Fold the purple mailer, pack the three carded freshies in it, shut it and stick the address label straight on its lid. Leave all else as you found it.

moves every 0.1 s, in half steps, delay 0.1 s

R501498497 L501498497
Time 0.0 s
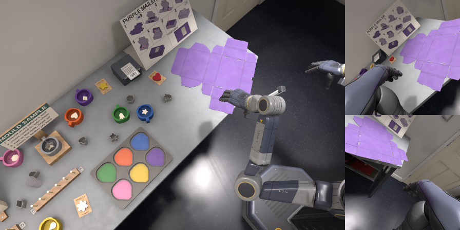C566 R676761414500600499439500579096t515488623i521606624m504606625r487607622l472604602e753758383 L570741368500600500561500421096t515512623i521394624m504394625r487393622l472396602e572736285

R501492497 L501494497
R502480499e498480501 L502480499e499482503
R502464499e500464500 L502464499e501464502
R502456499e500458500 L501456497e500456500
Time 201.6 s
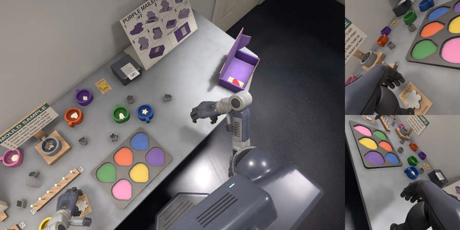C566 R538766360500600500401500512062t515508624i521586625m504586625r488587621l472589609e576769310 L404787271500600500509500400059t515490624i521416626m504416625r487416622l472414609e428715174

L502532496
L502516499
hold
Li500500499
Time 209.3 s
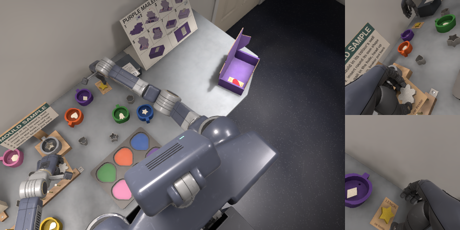C566 R410779421500600500433500574056t515512625i521583625m504584625r488584621l472587610e498734366 L385768306500600501526501403032t515479624i521432625m504431625r487437621l473435609e398700204

R501554497i500501500
R501550497
R503540498501500502500
R503528498
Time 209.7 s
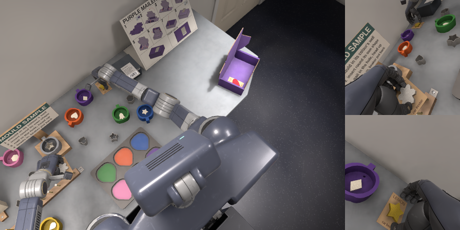C566 R410790421500600499432501574058t515510624i521584625m504584625r488584621l472586610e496735363 L385768306500600501526501403032t515479624i521432625m504431625r487437621l473435609e398700204

R503514498
hold
hold
hold
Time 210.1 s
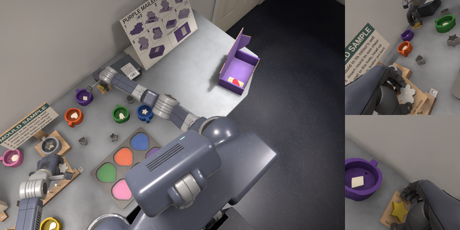C566 R410792421500600500432500574059t514510624i521584625m504584625r488584621l472586610e496735363 L385768306500600501526501403032t515479624i521432625m504431625r487437621l473435609e397700204

hold
Rt501509500i500491500m500492500r500492500l500493500
Rt501512500i500488500m500488500r500488500l500489500
Ri500488500m500488500r500488500l500490499
Rt500511500i500488500m500488500r500488500l500490499
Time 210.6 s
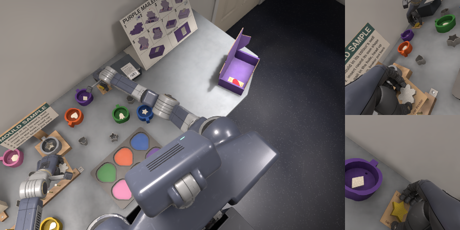C566 R410792421500600500432500574040t515518624i521573625m504573625r488574621l472576609e496735363 L385768306500600501526501403032t515479624i521432625m504431625r487437621l473435609e397700204

Rt500510500i500488500m500488500r500489500l500489500
Rt500511500i500501500m500489500r500490500l500489500
Rt500511500m500494500r500495500l500495500
Rt500503499i500496499m500499499r500495500l500495500
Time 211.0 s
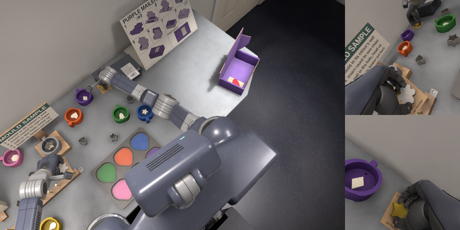C566 R409792421500600500432500574028t515524625i521570626m503564626r488562621l472564609e496735363 L385768306500600501526501403032t515479624i521432625m504431625r487437621l473435609e397700204

Rt500508497i500489498m501498498
Rt501513495i499485497m501495497
R506502498t501516495
R506488498
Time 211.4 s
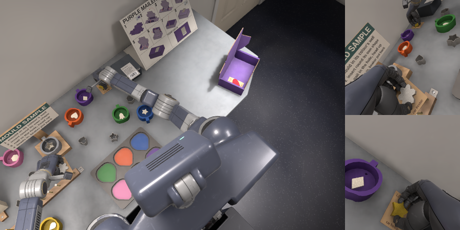C566 R410792421500600500432500574025t515526624i521566625m504564625r488559621l472561609e496736363 L385768306500600501526501403032t515479624i521432625m504431625r487437621l473435609e397700204

R504470499
R503450501t501515496
R503438498
R505436497
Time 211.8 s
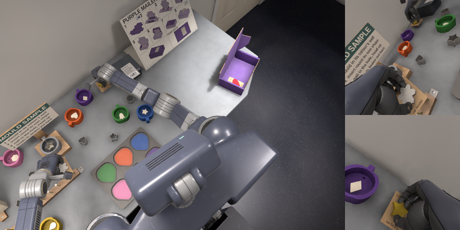C566 R410783421500600500432500574025t515526624i521567626m504564625r488559621l472561609e497735365 L385768306500600501526501403032t515479624i521432625m504431625r487437621l473435609e398700204

R516438494500498500500
R530440487500496500500
R552454477500492500500e548526514
R575474469500488500500
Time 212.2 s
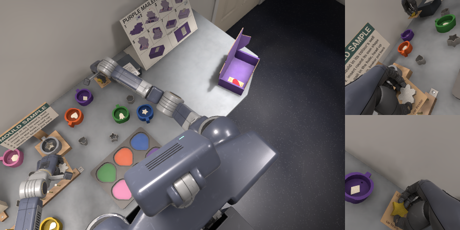C566 R416771418499600500430499571025t515526624i521567626m504564625r488559621l472561609e504738367 L385768306500600501526501403032t515479624i521432625m504431625r487437621l473435609e398700204

R588490463499486498500
R592496461499486498500
R590496459499486498500
R592496458499484498500
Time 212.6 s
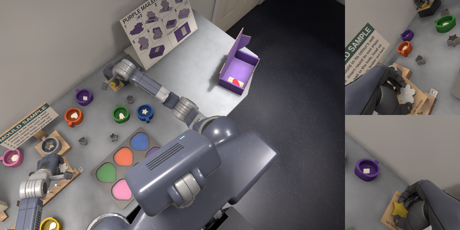C566 R437769409500600501422499563025t515526624i521567626m504564625r488559621l472561609e520750364 L385768306500600501526501403032t515479624i521432625m504431625r487437621l473435609e397700204

R593496460499484498500
R593498460497486499500
R592498461497486499500
R590496459499484498500e552530463
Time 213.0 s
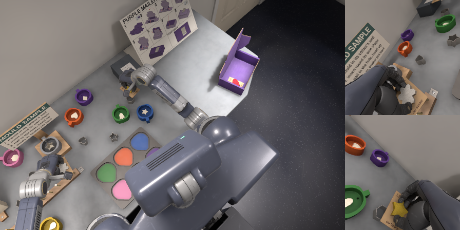C566 R455768401499600500417499555025t515526624i521567626m504564625r488559621l472561609e533760356 L385768306500600501526501403032t515479624i521432625m504431625r487437621l473435609e397700204

R592496458499484498500e550528460
R593496460499484498500
R592496461499486498500
R592496461499486498500
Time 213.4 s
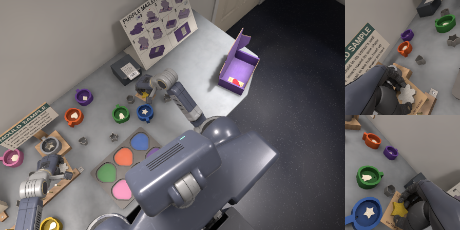C566 R475767392500600501411499546025t515526624i521567626m504564625r488559621l472561609e543766345 L385768306500600501526501403032t515479624i521432625m504431625r487437621l473435609e397700204

R587496461499486498500
R581496463497486499500
R567498470497488499500
R547498481499492498500 Lt502489498i499508498m501503500
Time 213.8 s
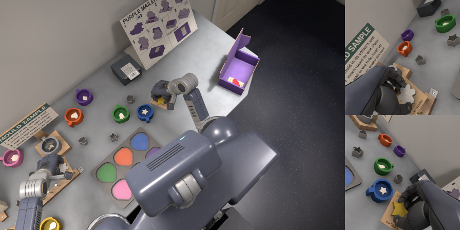C566 R492766385499600500407499537025t515526624i521567626m504564625r488559621l472561609e546770334 L385768306500600501526501403032t515479624i521432625m504431625r487437621l473435609e397700204

R527500489499496498500
hold
hold
hold
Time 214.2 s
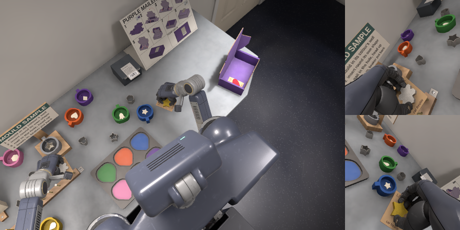C566 R495766383500600500406500535025t515526624i521567626m504564625r488559621l472561609e546770333 L385768306500600501526501403032t516479624i521432625m504431626r487437621l473435609e397700204

Rt502514497i499488497m500496499
hold
hold
Rt501509498i499491497m501497499
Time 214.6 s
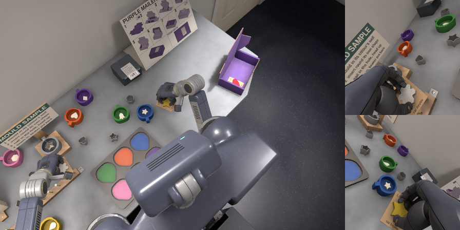C566 R495766383500600500406500535024t516526624i521566626m503564625r488559621l472561609e546770333 L385768306500600501526501403032t516479624i521432625m504431626r487437621l473435609e397700204

hold
Ri499491498
hold
hold
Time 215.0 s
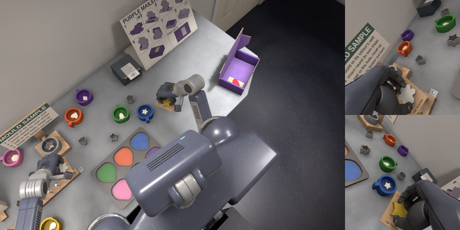C566 R495766383500600500406500535025t516525624i521566626m504564625r488559621l472561609e546770333 L385768306500600501526501403032t516479624i521432625m504431626r487437621l473435609e397700204

B497495500
B490487501
B483479502
B477471503
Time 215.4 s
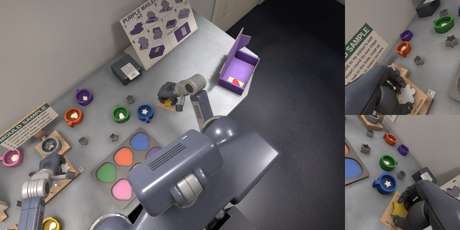C566 R500766384501600500406501535025t516525624i521566626m504564625r488559621l472561609e552770333 L390769306501600501526500404032t516479624i521432625m504431626r487437621l473435609e404700204

B472463504
B468456504
R501500502 B465452504
Lt500489498 B462450505
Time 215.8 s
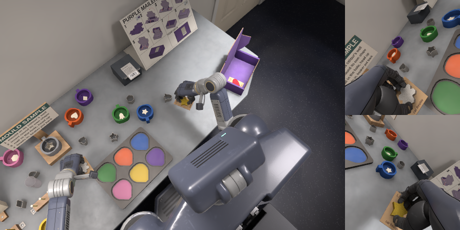C566 R522766387500600500406500534025t516525624i521566626m504564625r488559621l472561609e575770337 L414768308500600501528501404032t516479624i521432625m504431626r487437621l473435609e428700206

B461449506
B461448505
B462450505
B464453504
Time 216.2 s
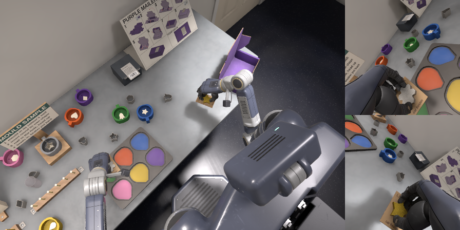C566 R549766390500600500405500532025t516525624i521566626m504564625r488559621l472561609e602770341 L442768309500600501529501404032t515479624i521432625m504431626r487437621l473435609e457700208

Rt500510498m501498500 B468457504
B472463504
B477470503
B483478502
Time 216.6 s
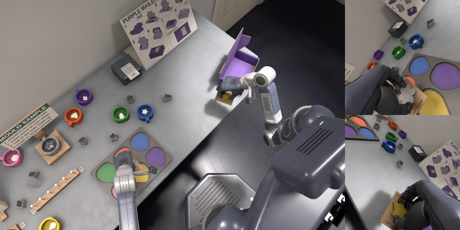C566 R569766393500600500405500531025t516525624i521566626m504564626r488559621l472561609e622770344 L463768311500600500530501405032t515479624i521432625m504431626r487437621l473435609e478700209

B490487501
B497495500
B499495500
B499488500
